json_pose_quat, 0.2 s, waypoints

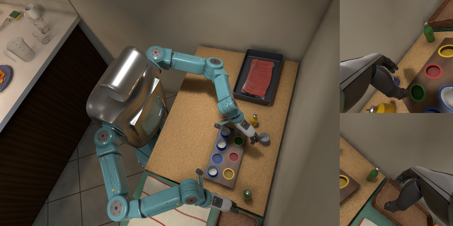R 648 -269 972, 5 0 -100, 100 7 5, 64, tips 15 7 124, 21 86 125, 4 86 125. L 638 60 916, 3 -1 -100, -98 19 -3, 64, tips 15 -7 125, 21 -87 126, 4 -86 125. Base. Camera 667 -333 1984, -36 31 -88, 88 43 -21
{"right": {"position": [0.648, -0.269, 0.972], "rotation": [0.018, 0.681, 0.732, 0.018], "gripper": 0.064, "thumb": [0.015, 0.007, 0.124], "index": [0.021, 0.086, 0.125], "middle": [0.004, 0.086, 0.125]}, "left": {"position": [0.638, 0.060, 0.916], "rotation": [0.006, -0.636, 0.772, -0.013], "gripper": 0.064, "thumb": [0.015, -0.007, 0.125], "index": [0.021, -0.087, 0.126], "middle": [0.004, -0.086, 0.125]}, "base": [0.000, 0.000, 0.000]}

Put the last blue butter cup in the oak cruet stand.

{"right": {"middle": [0.004, 0.087, 0.125]}, "left": {"position": [0.663, 0.078, 0.917], "rotation": [0.008, -0.638, 0.770, -0.014], "gripper": 0.065, "index": [0.021, -0.087, 0.125], "middle": [0.004, -0.087, 0.125]}}
